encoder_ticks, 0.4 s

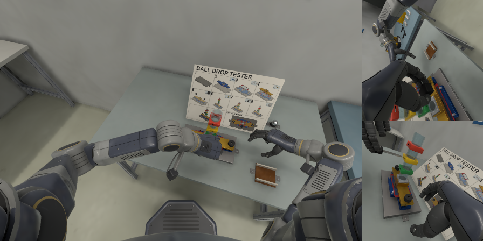R joints 97 15 -52 92 69 -98 -67, 372 -325 138, 11 36 -93, 77 56 31, 64, tips 15 7 125, 24 86 126, 6 86 126, -10 41 66, -22 39 59. L joints 25 44 -91 111 43 -60 -35, 334 -103 184, 42 -13 -90, 30 96 0, 19, tips 14 -29 124, 23 -63 125, 6 -63 126, -10 -43 56, -22 -42 51. Torso joints 686. Base. Head 0 56. Camera 103 -1 735, 56 0 -83, 0 -100 0
3149,2223,1461,3095,2837,932,1290,64,15,7,125,24,86,126,6,86,126,-10,41,66,-22,39,59,2331,2551,1009,3311,2535,1368,1655,19,14,-29,124,23,-63,125,6,-63,126,-10,-43,56,-22,-42,51,686,0,0,2048,2047,2685

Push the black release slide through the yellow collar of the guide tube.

3149,2223,1461,3095,2837,933,1290,64,15,7,125,24,86,126,6,86,126,-10,40,66,-22,40,59,2353,2550,1002,3297,2568,1412,1606,4,15,-45,120,22,-55,123,6,-54,122,-10,-43,55,-21,-41,51,686,0,0,2048,2048,2685
